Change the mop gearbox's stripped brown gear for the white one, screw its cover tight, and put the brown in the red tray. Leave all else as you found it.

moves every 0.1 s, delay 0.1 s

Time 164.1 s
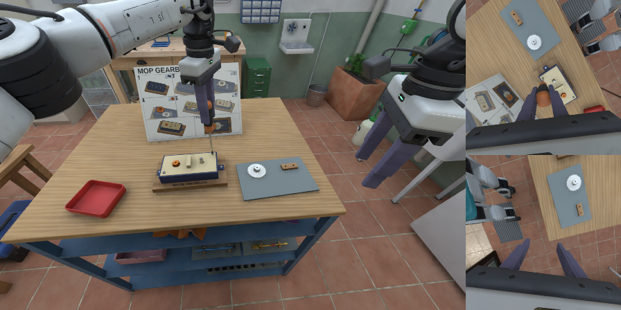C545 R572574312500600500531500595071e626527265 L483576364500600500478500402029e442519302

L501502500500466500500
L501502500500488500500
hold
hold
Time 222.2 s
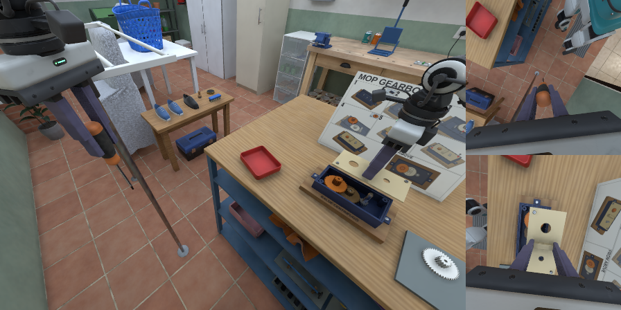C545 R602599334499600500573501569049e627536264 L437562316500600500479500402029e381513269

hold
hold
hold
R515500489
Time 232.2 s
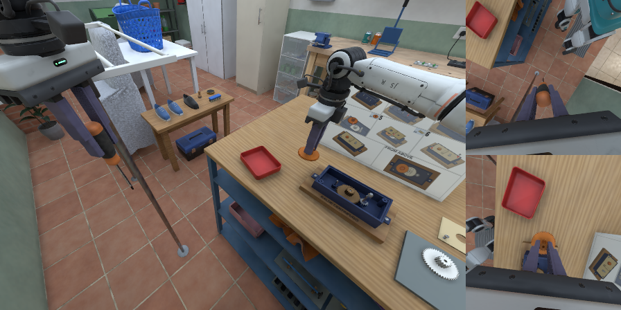C545 R563605360500600499572501569019e595538293 L437562316500600500479500402029e381513269

R497538506
R499537501
R500528500
R500518500
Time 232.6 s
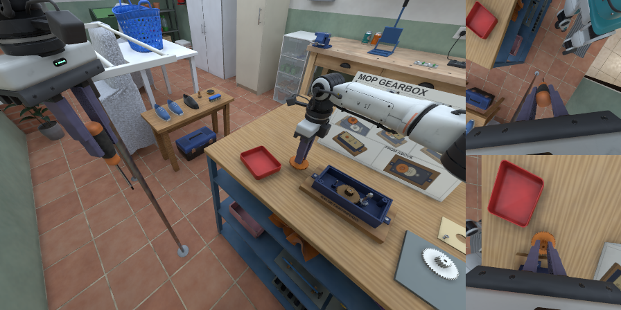C545 R562620362500600500572500569019e592545293 L437562316500600500479500402029e381513269

R500513500
R500511500
R500506500
hold
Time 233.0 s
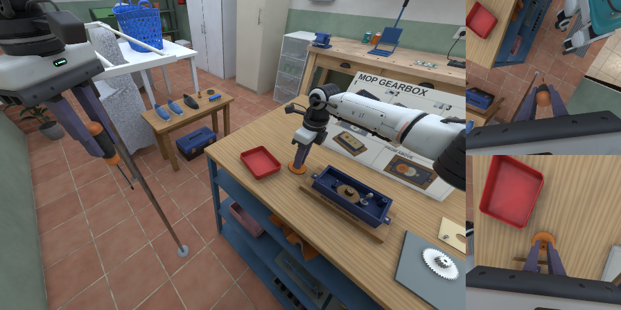C545 R562625362500600500572500569019e592547293 L437562316500600500479500402029e381514269

hold
R500500500500500500522
hold
hold
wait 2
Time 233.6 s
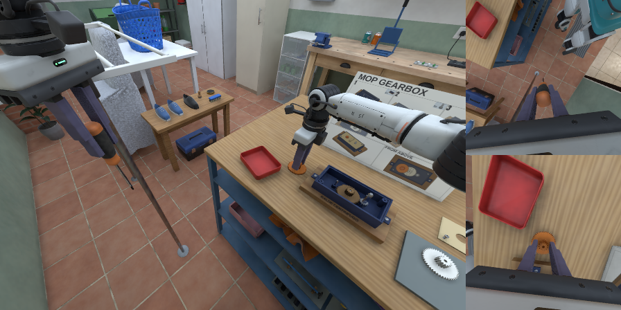C545 R562625362500600500572500569040e592547293 L437562316500600500479500402029e381514269

hold
R500498500
R500490500
R500480500
R500469500
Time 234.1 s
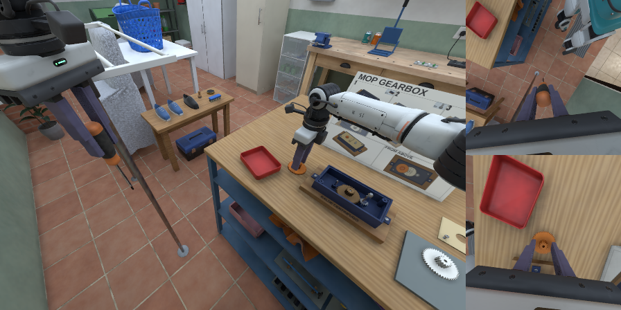C545 R562622362500600500572500569041e592545293 L437562316500600500479500402029e381514269

R501461499
R508461492
R515466483
R523480473
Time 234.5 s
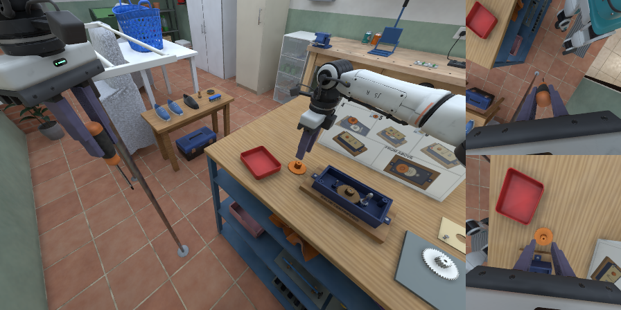C545 R565606359500600501572499569041e599537290 L437562316500600500479500402029e381514269

R528494466
R531501464
R531502464
R531502464
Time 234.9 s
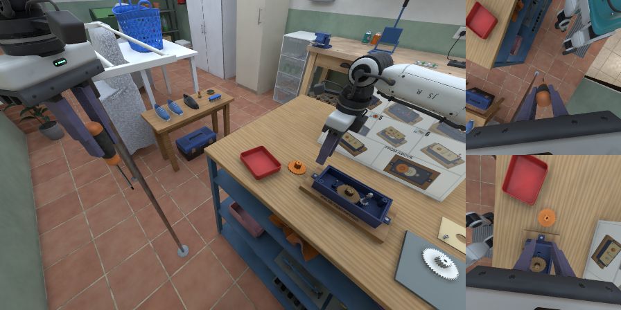C545 R577602345500600501572499569041e616537277 L437562316500600500479500402029e381514269

R530502464e529499466
R527502468e524496468
R522501474e518499474
R512501485
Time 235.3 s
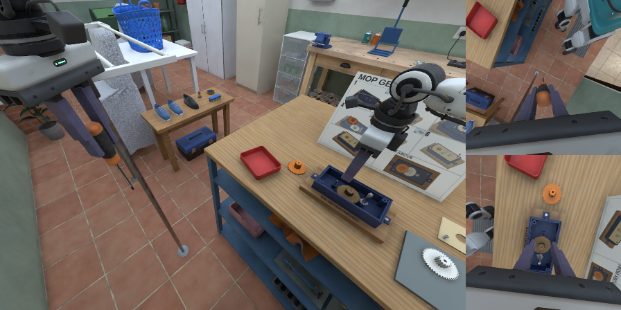C545 R589603331500600501572499569041e628537263 L437562316500600500479500402029e381514269

hold
hold
R500500501
R501502500
